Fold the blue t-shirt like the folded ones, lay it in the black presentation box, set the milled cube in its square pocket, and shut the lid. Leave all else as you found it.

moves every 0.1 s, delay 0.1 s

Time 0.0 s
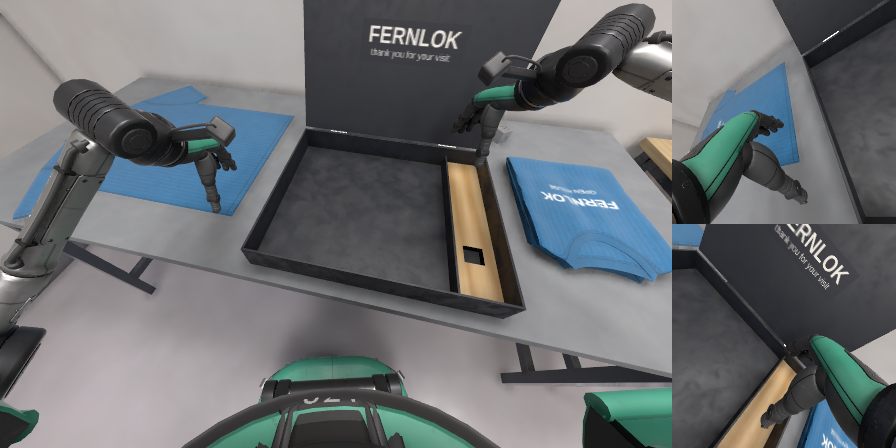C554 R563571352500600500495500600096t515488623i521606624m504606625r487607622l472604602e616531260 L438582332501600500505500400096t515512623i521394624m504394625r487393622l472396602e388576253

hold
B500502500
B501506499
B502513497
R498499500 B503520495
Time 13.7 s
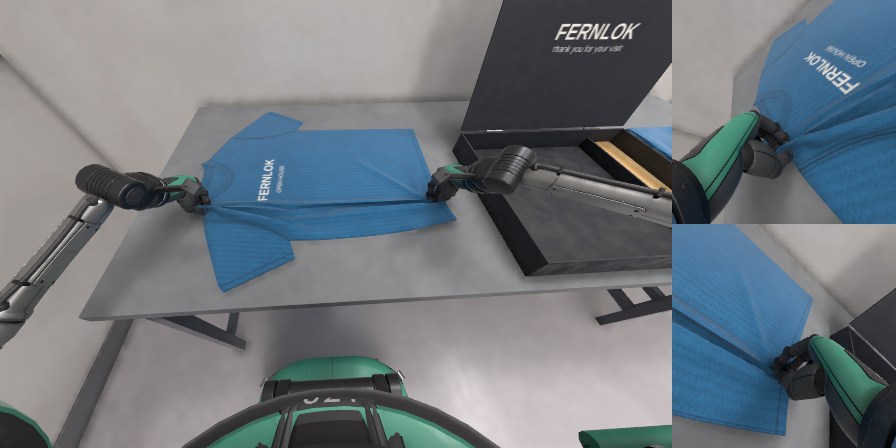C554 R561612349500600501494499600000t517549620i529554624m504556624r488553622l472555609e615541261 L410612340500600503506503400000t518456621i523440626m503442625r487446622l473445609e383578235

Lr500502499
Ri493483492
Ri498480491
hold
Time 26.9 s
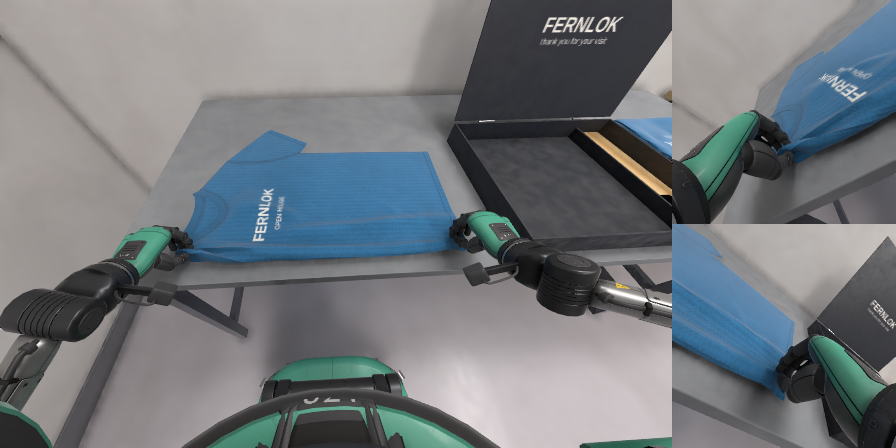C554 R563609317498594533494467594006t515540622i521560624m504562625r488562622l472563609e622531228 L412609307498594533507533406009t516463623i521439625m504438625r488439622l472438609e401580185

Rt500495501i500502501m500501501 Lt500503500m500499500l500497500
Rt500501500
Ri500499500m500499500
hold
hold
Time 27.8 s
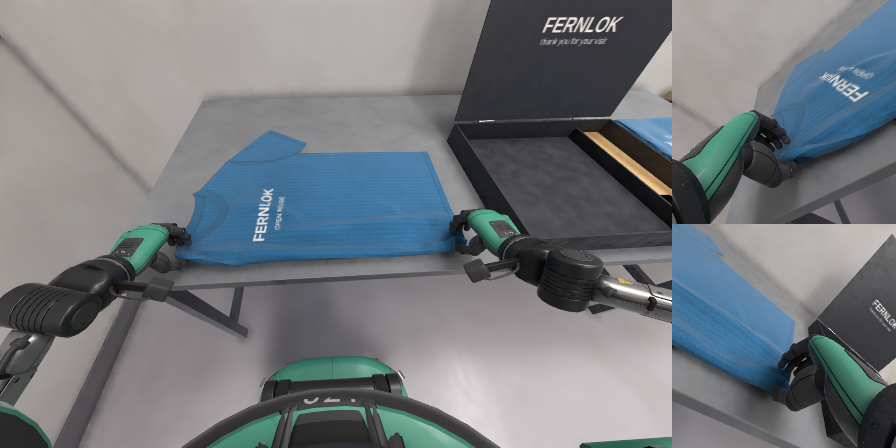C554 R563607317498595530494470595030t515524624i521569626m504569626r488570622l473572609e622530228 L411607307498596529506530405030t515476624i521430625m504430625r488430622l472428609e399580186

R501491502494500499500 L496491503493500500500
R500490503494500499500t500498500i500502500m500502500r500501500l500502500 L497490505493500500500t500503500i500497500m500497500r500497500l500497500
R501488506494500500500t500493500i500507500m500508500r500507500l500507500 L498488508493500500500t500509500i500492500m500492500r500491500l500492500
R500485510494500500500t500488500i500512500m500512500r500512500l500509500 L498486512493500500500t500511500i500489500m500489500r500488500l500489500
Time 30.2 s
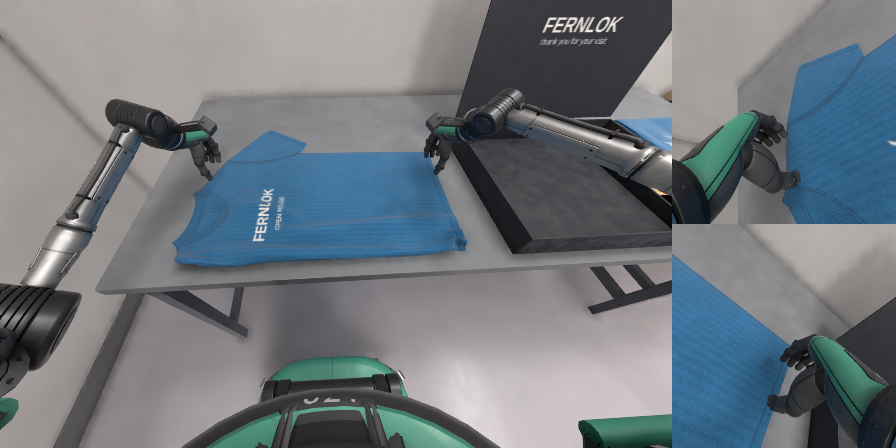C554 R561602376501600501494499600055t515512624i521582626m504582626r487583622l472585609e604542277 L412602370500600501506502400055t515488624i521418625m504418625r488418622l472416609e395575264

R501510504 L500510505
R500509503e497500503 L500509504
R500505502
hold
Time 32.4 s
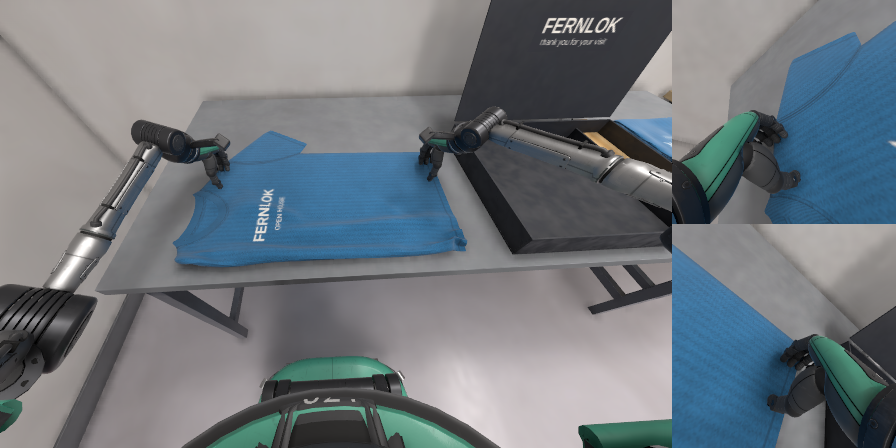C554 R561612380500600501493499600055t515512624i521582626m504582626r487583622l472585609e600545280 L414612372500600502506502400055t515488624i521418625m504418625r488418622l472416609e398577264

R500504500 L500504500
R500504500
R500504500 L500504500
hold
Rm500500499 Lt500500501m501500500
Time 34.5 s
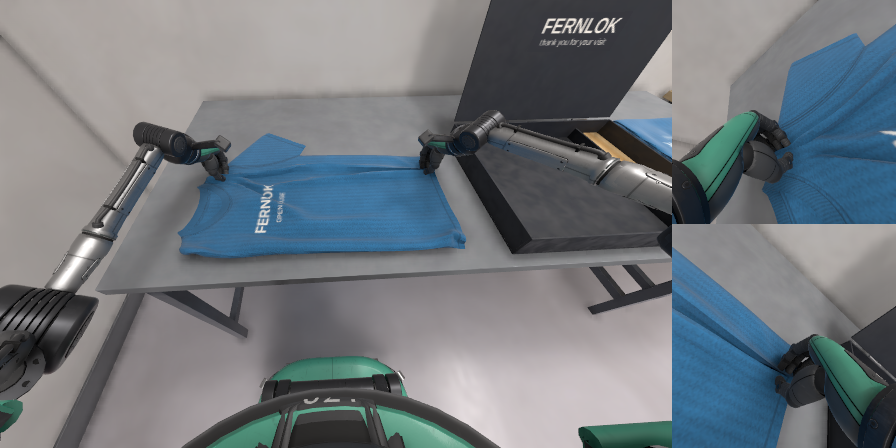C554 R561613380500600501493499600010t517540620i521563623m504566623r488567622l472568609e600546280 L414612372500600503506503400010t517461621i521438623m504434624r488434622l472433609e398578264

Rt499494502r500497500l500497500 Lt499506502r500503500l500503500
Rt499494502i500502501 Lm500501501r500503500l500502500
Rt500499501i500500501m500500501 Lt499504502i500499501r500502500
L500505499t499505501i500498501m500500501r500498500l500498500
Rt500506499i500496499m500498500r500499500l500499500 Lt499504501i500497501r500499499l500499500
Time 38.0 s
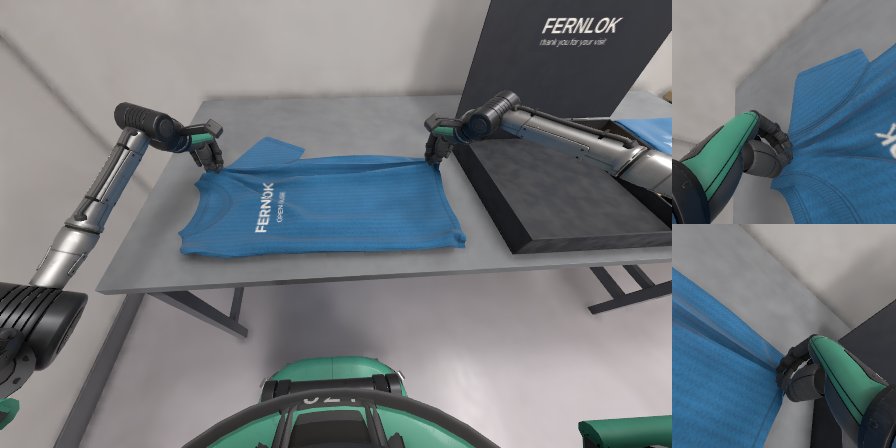C554 R561603378500600501494499600000t516545622i521558625m504558625r488553622l472555609e602543279 L414603369500600501506501400000t516457622i522442625m504442625r487448622l472445609e396576264

hold
Rm500493497
hold
L500501500
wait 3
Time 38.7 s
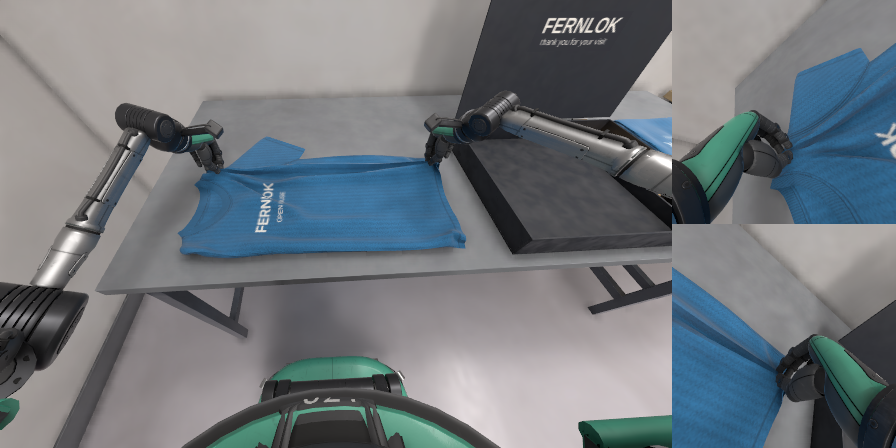C554 R561604378500600501494499600000t516544622i521558625m504557625r488553622l472555609e602543279 L414604370500600501506501400000t516457622i522442625m504442625r487448622l472445609e396576264

R500494497 L500494497
R500489495 L501489495
R501484494 L501484493
R501484492 L501483492499500500500
R501482492499500500500 L500482491
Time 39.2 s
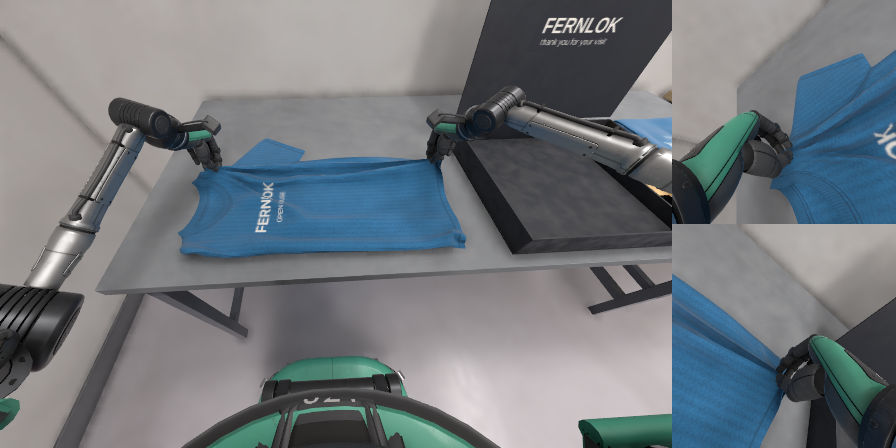C554 R561600376500600501494499600000t516544622i521558625m504557625r488553622l472555609e604542277 L414600368500600501506501400000t516457622i522442625m504442625r487448622l472445609e395575263

R500481491 L500481491
R500479489 L501479490
R501479488 L501478488
R501478487 L501478486
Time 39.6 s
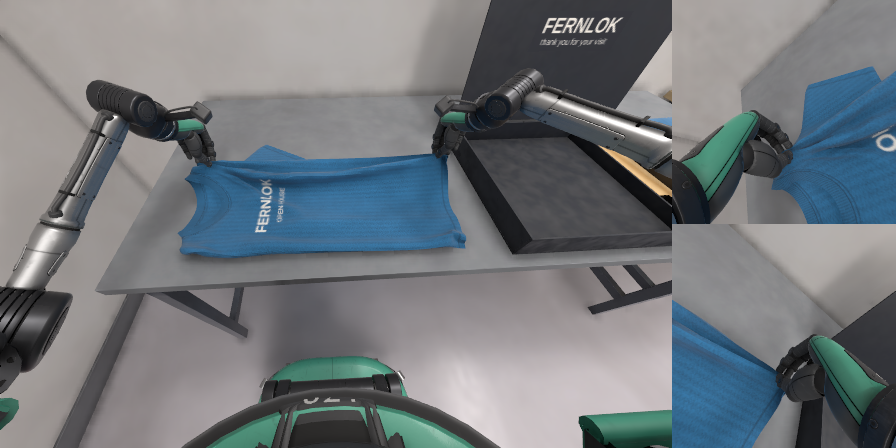C554 R562592373500600500494500600000t516545622i521558625m504557625r488553622l472555609e606539274 L414592364500600500506500400000t516457622i522442625m504442625r487448622l472445609e393574263

R501477486 L501478485
R501477484499499500500 L502478485
R500477483 L501477484
R501477482 L501476482499500500500
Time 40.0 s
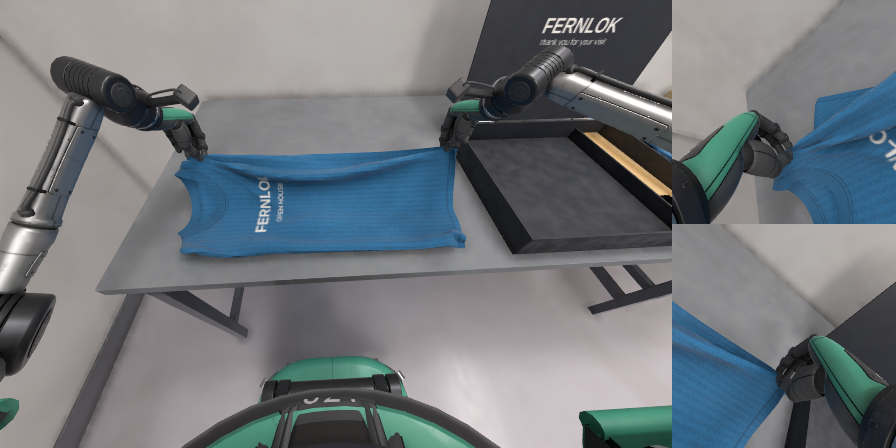C554 R562583367500600500494500600000t516545622i521558625m504557625r488553622l472555609e610537270 L415583358500600500506501400000t516457622i522442625m504442625r487448622l472445609e390572261

R501478481 L501477480
R501478480 L501477479
R501477478 L502478478
R502478477 L502479477
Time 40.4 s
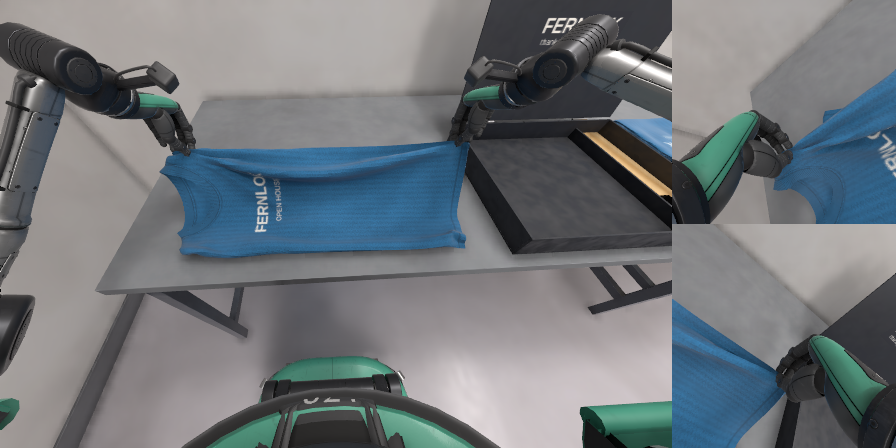C554 R562574359500600500493500600000t516545622i521558625m504557625r488553622l472555609e613534265 L415574350500600500507500400000t516457622i522442625m504442625r487448622l472445609e387570260

R502479477 L502479476
R501481477 L501480477
R501481478 L501481477
R502482478 L501483478e488489493
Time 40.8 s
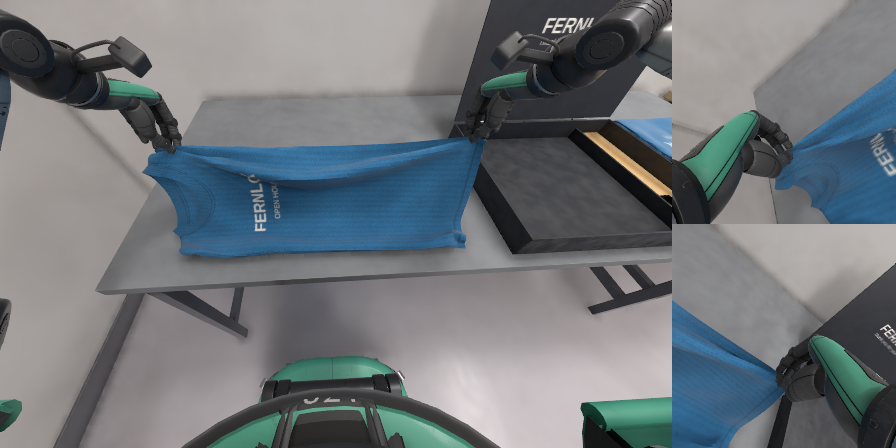C554 R563565350500600500493500600000t516545622i521558625m504557625r488553622l472555609e616532259 L416565341500600500507500400000t516457622i522442625m504442625r487448622l472445609e384568257

R502483479 L501483478e483483490
R501485479 L501485479e482481488
R501486480 L502485479e484480487
R502487480 L502487480e485480486
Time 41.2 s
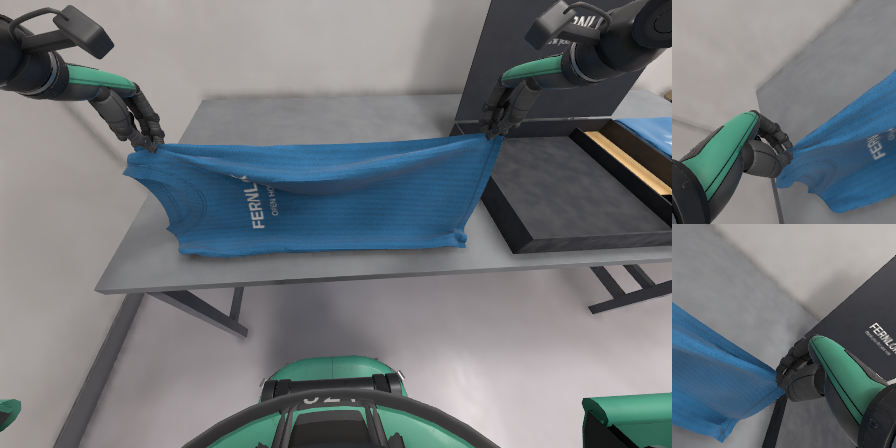C555 R563558341500600500493500600000t516545622i521558625m504557625r488553622l472555609e619530252 L416558331500600500507500400000t516457622i522442625m504442625r487448622l472445609e378562253

R502488482 L501488481e486479485
R501490483 L501490483e486480485
R501490484 L501491484e488480485
R500492486 L501492486e492486488
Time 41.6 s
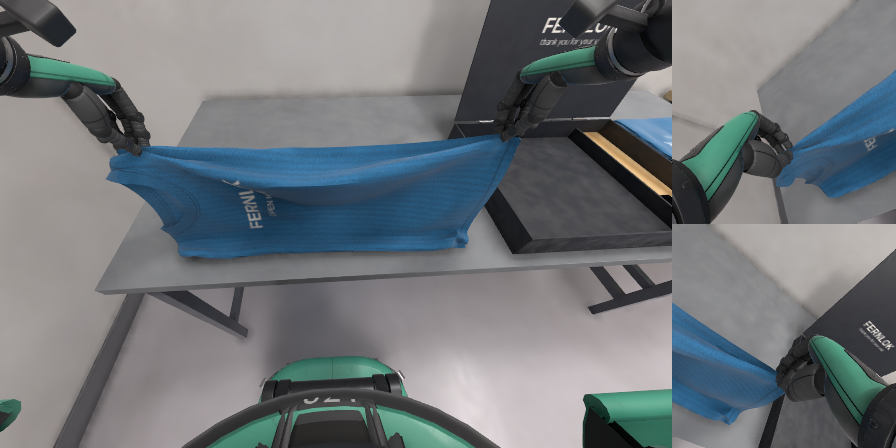C554 R564553333500600500493500600000t516545622i521558625m504557625r488553622l472555609e620529247 L417553324500600500507500400000t516457622i522442625m504442625r487448622l472445609e372554247

R501493488 L501493487e496491492
R501496492 L501496492
hold
hold
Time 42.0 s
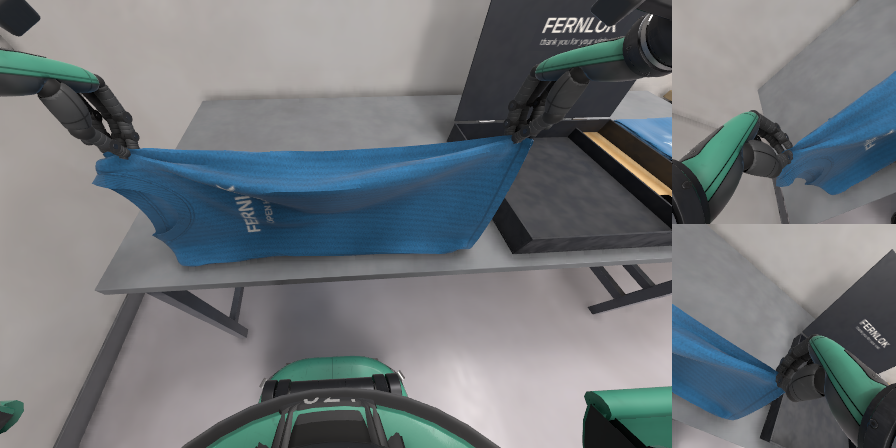C554 R564551328500600500493500600000t516545622i521558625m504557625r488553622l472555609e621528244 L417550319500600500507500400000t516457622i522442625m504442625r487448622l472445609e370550243

hold
hold
hold
hold
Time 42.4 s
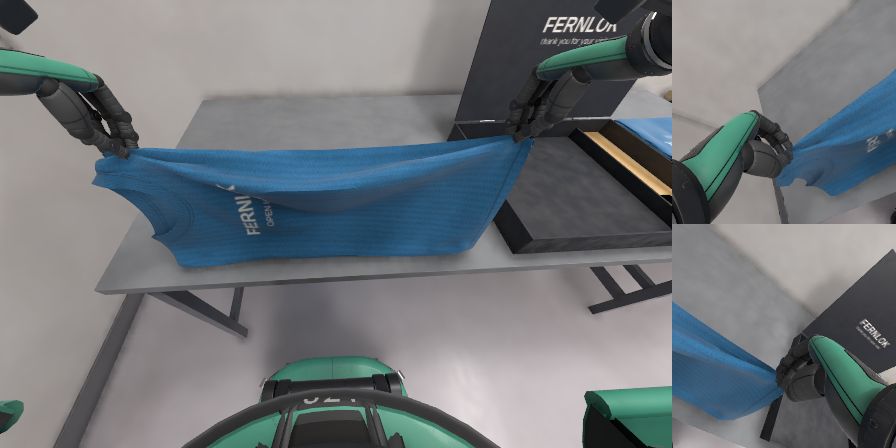C554 R564550328500600500493500600000t516545622i521558625m504557625r488553622l472555609e621528243 L417550319500600500507500400000t516457622i522442625m504442625r487448622l472445609e370550243

R500499500
hold
hold
hold
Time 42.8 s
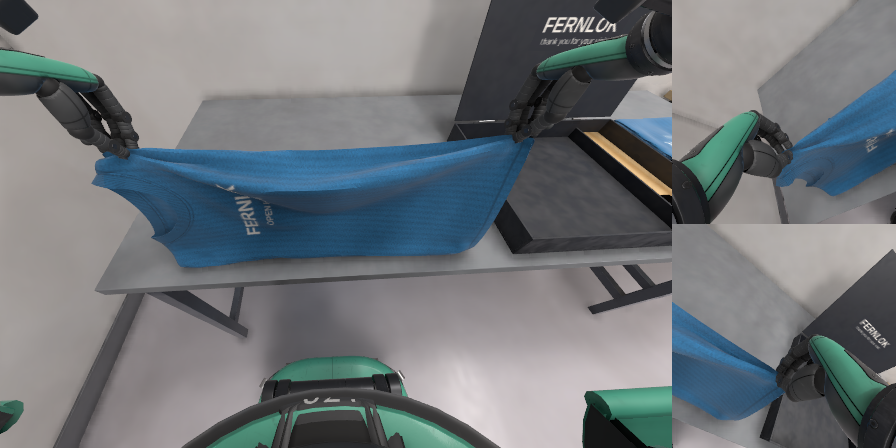C554 R564550328500600500493500600000t516545622i521558625m504557625r488553622l472555609e621528243 L417550319500600500507500400000t516457622i522442625m504442625r487448622l472445609e370550243

hold
hold
hold
hold
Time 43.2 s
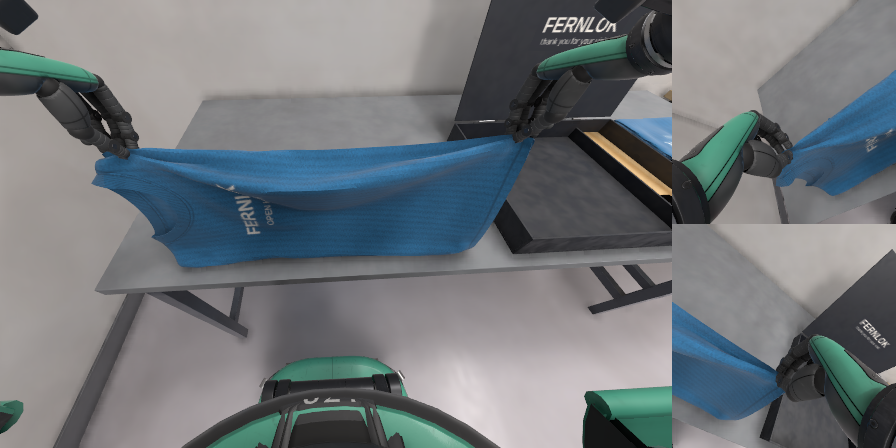C554 R564550328500600500493500600000t516545622i521558625m504557625r488553622l472555609e621528244 L417550319500600500507500400000t516457622i522442625m504442625r487448622l472445609e370550243

hold
hold
hold
hold
hold
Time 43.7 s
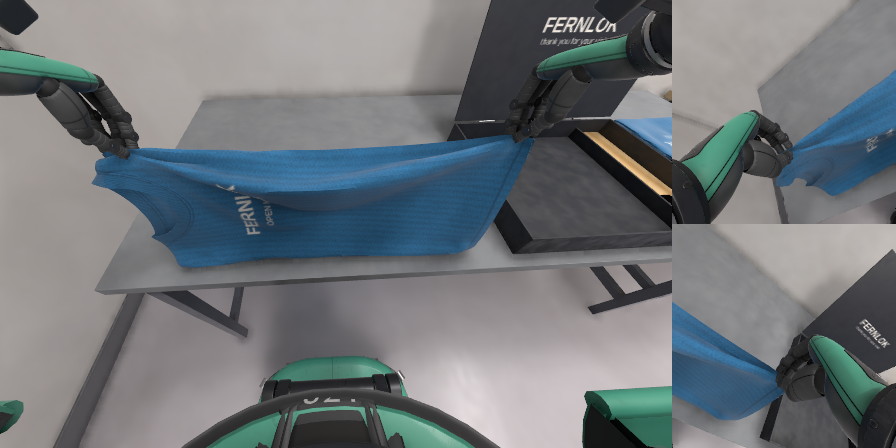C554 R564550328500600500493500600000t516545622i521558625m504557625r488553622l472555609e621528244 L417550319500600500507500400000t516457622i522442625m504442625r487448622l472445609e370550243

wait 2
R500501504 L499501504
R499502509 L499502509
R499503513 L499503513
R499504514 L498504514
R499506514501501500500 L498505514
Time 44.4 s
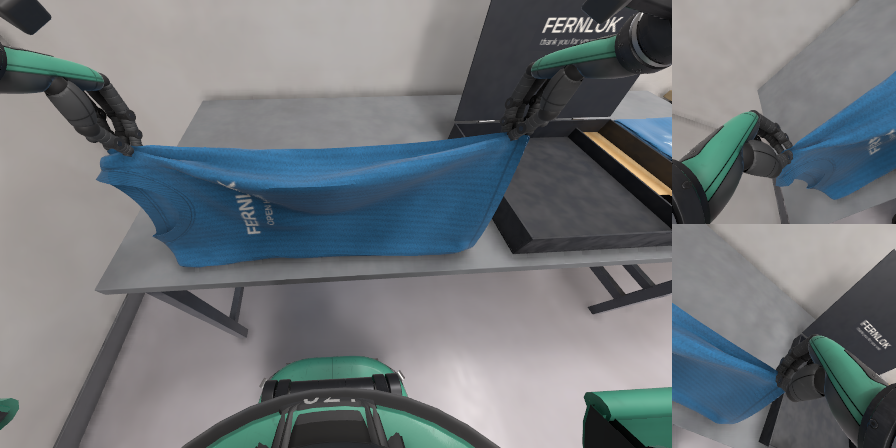C554 R564551331500600500493500600000t516545622i521558625m504557625r488553622l472555609e620528246 L417551322500600500507500400000t516457622i522442625m504442625r487448622l472445609e371550245

R499506514 L499505513
R500507513500500500500 L499507514500500500500
R500509514499500500500 L499509514499500500500
R499512515498500499500e497499512 L499512515
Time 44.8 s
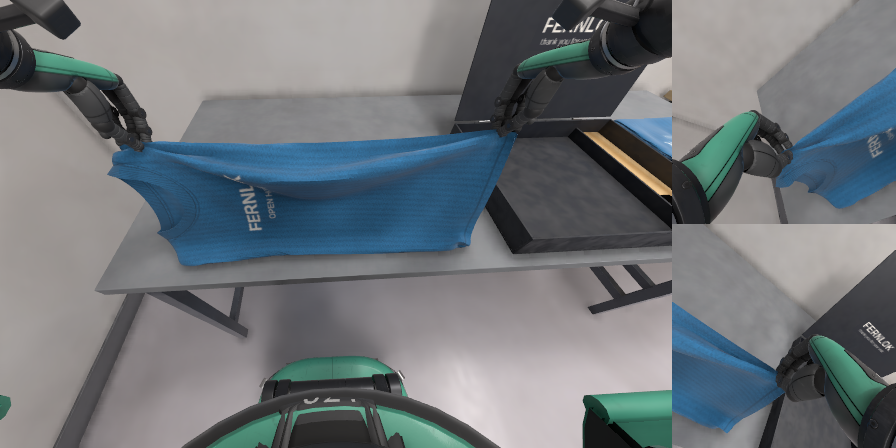C554 R564554337500600500494500600000t516545622i521558625m504557625r488553622l472555609e619529251 L416554328500600499506499400000t516457622i522442625m504442625r487448622l472445609e372552248

R499513515 L499513515499500500500
R499514515499500500500 L498514514498500500500
R499516514498500500500 L498516514
R499518515498500500500 L499518515499500500500
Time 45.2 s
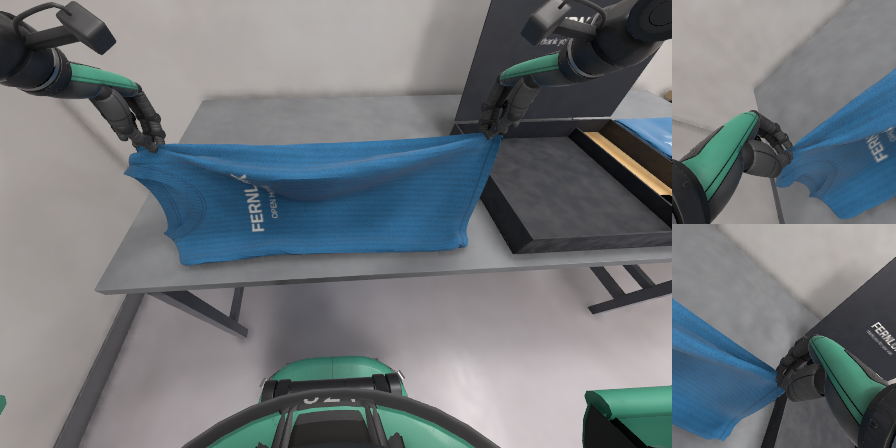C554 R563559343500600497494503600000t516545622i521558625m504557625r488553622l472555609e618529255 L416560334500600496506496400000t516457622i522442625m504442625r487448622l472445609e375555252

R499520515498500500500 L499520515498500500500
R500521516 L499521515498500500500
R500521516499500500500 L499521515498500500500
R499521515498500500500 L499521516
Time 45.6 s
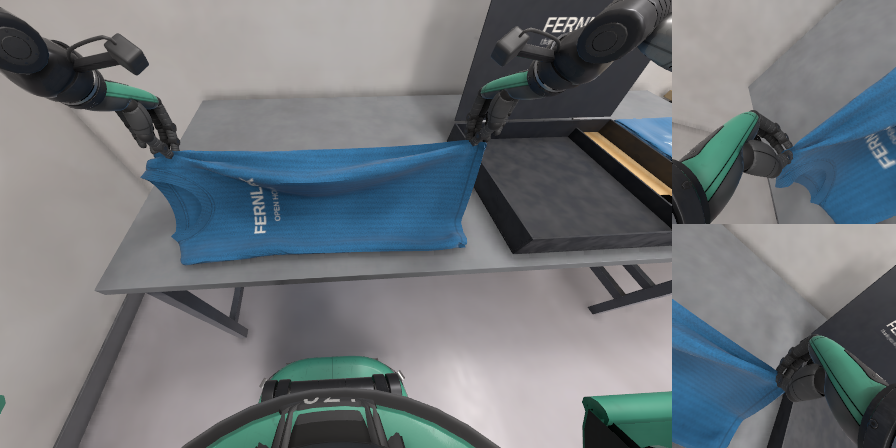C554 R563568350500600494494506600000t516545622i521558625m504557624r488553622l472555609e615531261 L416568340500600494506494400000t516457622i522442625m504442625r487448622l472445609e377558254

R499521516498500500500 L499521516499500500500
R499521517498500499500 L498521516498499500500
R499520517498500499500 L498520517498500500500
R499520517498500500500 L498519518498500500500
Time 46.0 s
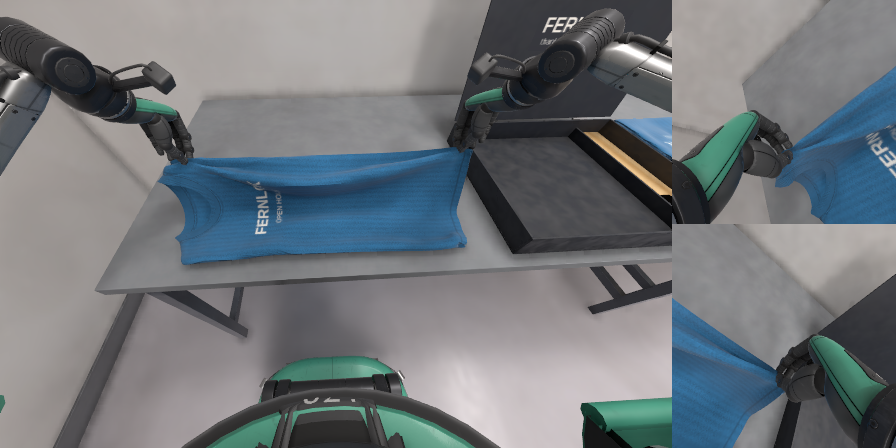C554 R563577356501600491494509599000t516545622i521558625m504557624r488553622l472555609e612534267 L415577347500600490506490401000t516457622i522442625m504442625r487448622l472445609e380561257

R499519517498500500500 L499519517498500500500
R499519517498501500500e490504514 L499518517498499500500
R499518517498500500500e489502515 L499519517498500500500
R499517516498500500500 L499518517498500500500
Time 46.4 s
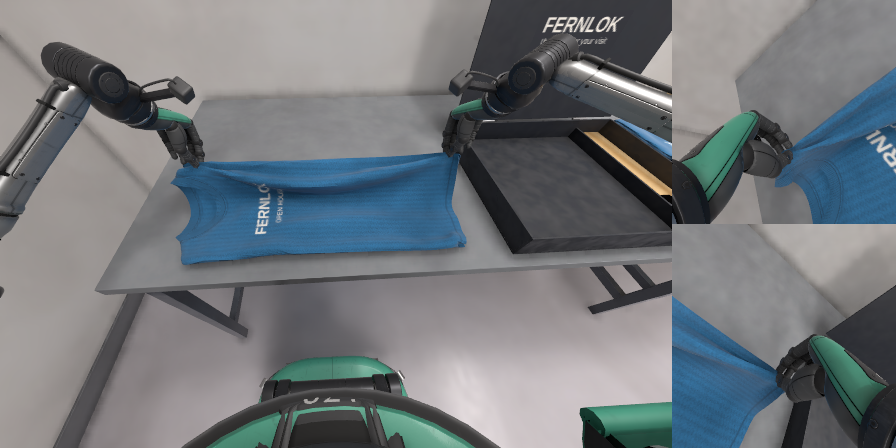C554 R562585363501599487494513599000t516545622i521558625m504557624r488553622l472555609e608536273 L415585354500599487507487401000t516457622i522442625m504442625r487448622l472445609e384563262

R499517516498500500500 L498518516498500500500
R499518516 L498517515498500500500
R499517516499500500500 L499517515
R499516515498500499500 L499516515499500500500
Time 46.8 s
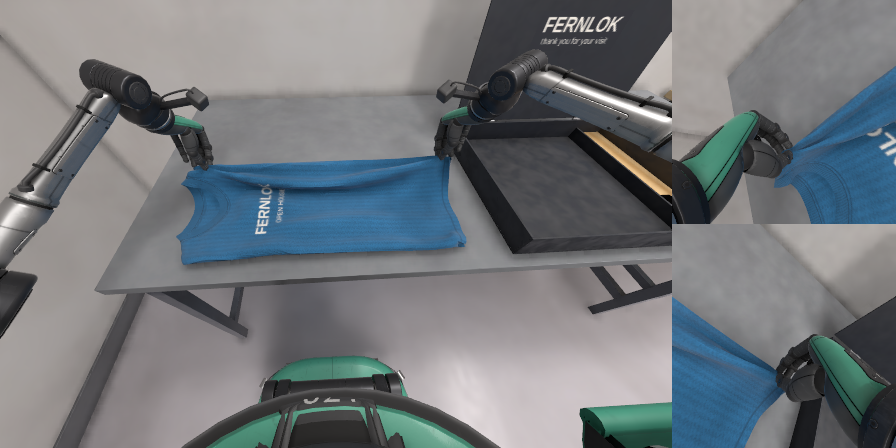C554 R562593370501599484494516598000t516545622i521558625m504557624r488553622l472555609e603538279 L414593361501599483506483402000t516457622i522442625m504442625r487448622l472445609e389564267

R499515514498500499500 L499515514498500499500
R499514513498500500500 L499514514
R500514513 L499514513499500500500
R499513512499500500500 L499513512498499500500
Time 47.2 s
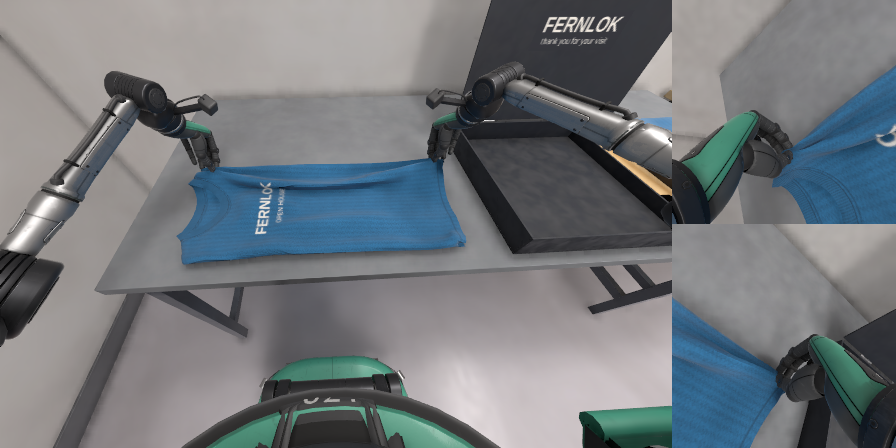C554 R561599376501598480494520598000t516544622i521558625m504557624r488553622l472555609e597541284 L414600367501598480506480402000t516457622i522442625m504442625r487448622l472445609e394565271

R499512511498500499500 L499512511
R499511511 L499511511499500500500
R500510510499500500500 L499510510499500500500
R500509509499500500500 L499509509499500500500
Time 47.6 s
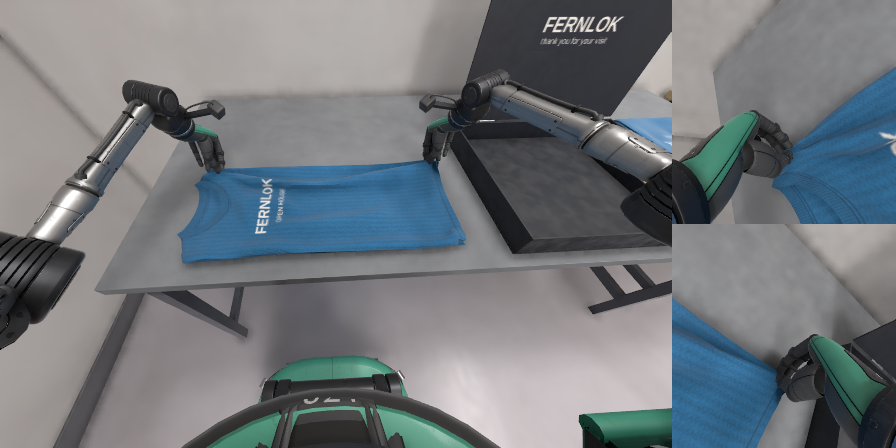C554 R561605381502597478494522597000t516544622i521558625m504557624r488553622l472555609e591543289 L413605371502597477506477403000t516457622i522442625m504443625r487448622l472445609e398564276

R500507507 L500508507499500500500
R499504504 L500504504
hold
hold
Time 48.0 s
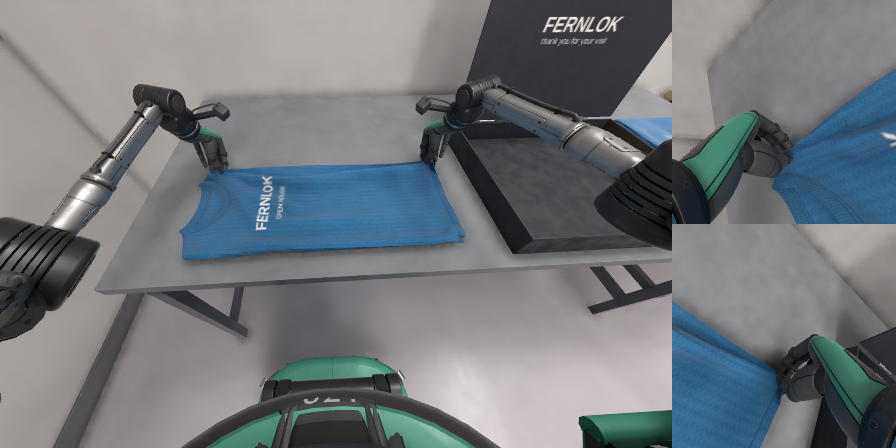C555 R561608384502597476494524597000t516544622i521558625m504557624r488553622l472555609e586544291 L413608374502597476506476403000t516457622i522442625m504443625r487448622l472445609e401563279

hold
R500500500 L500500500
R500500500499500500500m500494498 Lt502481492
Rt501509496i500492497m500498499r500503500l500503500 Lt501489495i499508497m500503498r500496500l500497500
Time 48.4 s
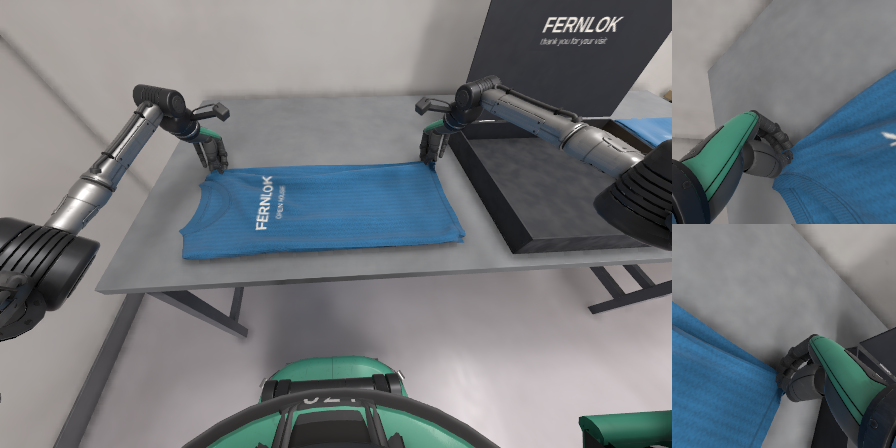C554 R561608384502597477494523597000t516544622i521558625m504557624r488553622l472555609e586544291 L413608374502597476506476403000t516457622i522442625m504443625r487448622l472445609e401563279

Rt499495501i500501499m500504500r500508500l500509500 Lt499504500i499499499m500497500r500492500l499491500
Rt499485502i500507500m500508500r500508499l500512500 Lt499514502i499493500m500492500r500490500l500490500
Rt499483503i500508501m500509501r500508499 Lt499516502i500491500m500492500r500491500
Rm500506501r500507500l500506500 Li500493501r500493500l501494500
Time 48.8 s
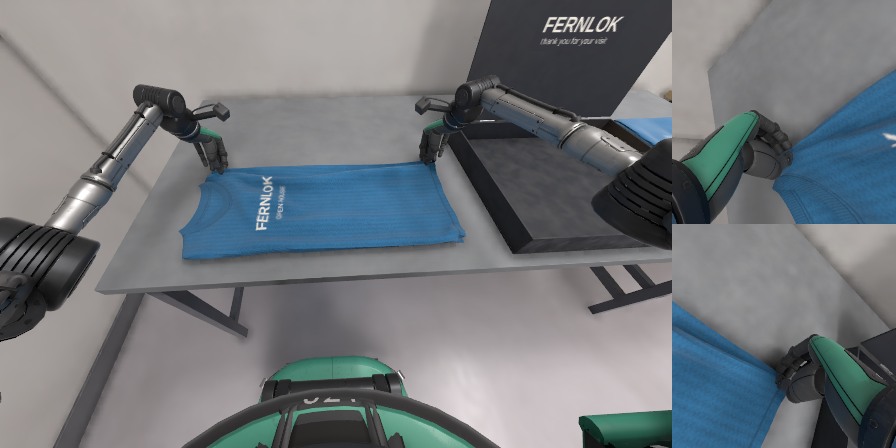C554 R561608384502597476494524597005t516540622i521559624m504560624r488559622l472563610e586544292 L413608374502597476506476403006t516461623i521441625m504439625r487441622l472438610e401563279

Lt500505500
Rt500499500 Lt500501500
hold
hold
hold
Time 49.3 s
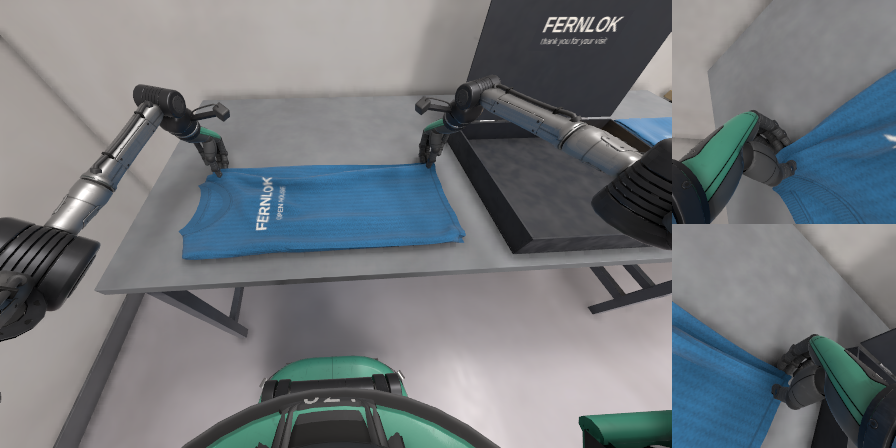C554 R561608384502597476494524597023t515528624i521566626m504566625r488566622l472568609e586544292 L413608374502597476506476403024t515473624i521434626m504434625r487434622l473432609e401563279

R500497501501500500500t500497500i500502500m500502500r500503500l500502500 L499497501t500503500i500497500m500497500r500497500l500496500
R500494503502500500500t500496500i500504500m500504500r500504500l500504500 L499494503501500500500t500504500i500496500m500496500r500496500
R499492503t500496500 L500492503502500500500t500503500i500497500l500496500
R499491502502500500500r500502500 L500491502502500501500
R499490501502500500500 L500490501502500501500
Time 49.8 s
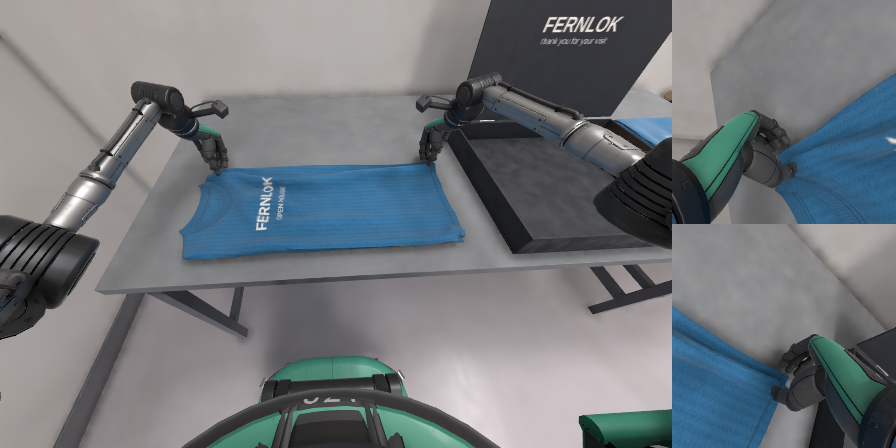C554 R561606385502597478494523597030t515525624i521569626m504570625r488570622l472572610e586544292 L413606375502597477506477403031t515476624i521430626m504430625r487430622l473428610e401563279

R500489501502500501500t500498500i500502500m500502500r500502500l501502500 L501489501502500500500t500503500i500497500m500498500r500497500l500497500
R500489500503499501500t500492500i500507500m500507500r500507500l501508500 L502488500503502500500t500508500i500492500m500492500r500492500l500492500
R499487498503497500500t500487500i500512500m500512500r500513500l501511500 L503486499503504500500t500514500i500487500m500487500r500488500l500490500
R497484493504494500500t500483500i500516500m500516500r500514500l500513500e514493492 L506484497504506500500t500517500i500484500m500484500r500484500l500485499
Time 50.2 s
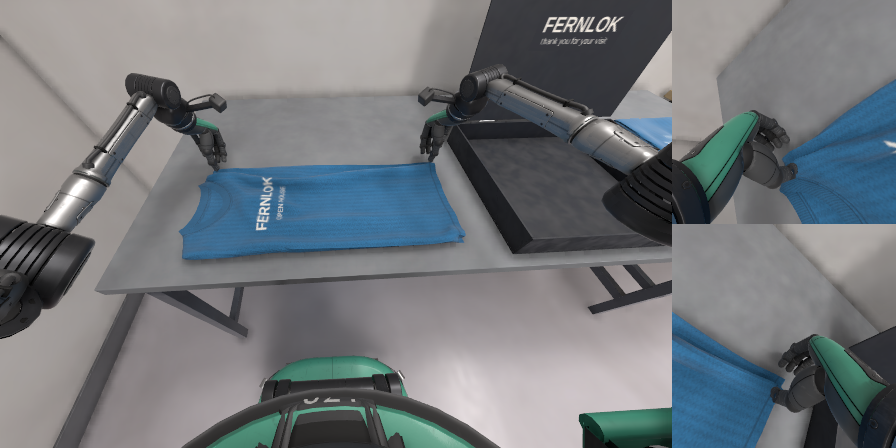C554 R561602386501598481493519598035t515522624i521572626m504573625r488573622l473575610e588542291 L413602376501598480506480402037t515479624i521427626m504427625r487427622l473424610e400562278

R494482489505492501500t500482500i500517500m500517500r500517500l499516497e518491489 L509482494504508500500t500518500i500483500m500483500r500483500l500485497
R491482485505490501500t500487500i500513499m500513500r500513500l500512497e519494486 L513482491505510500500i500488500r500487500l500489497
R488483481504489501500 L516483490505511499500l500494498
R486488478504488501500 L518488490504512499500
